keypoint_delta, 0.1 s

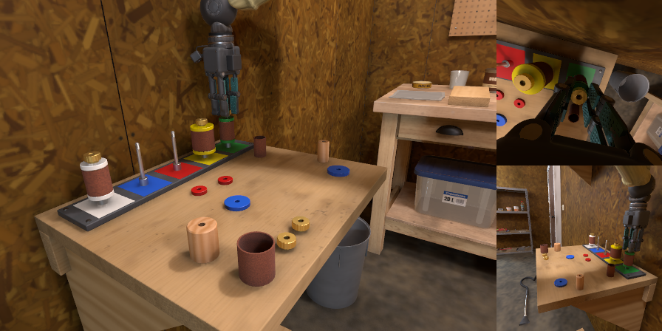R -67 166 823, -1 100 0, 62 0 79, 26. Base. Camera 1165, -2 37 93, 100 4 0

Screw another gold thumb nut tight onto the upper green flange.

R500500499495500522507500480 B500500500
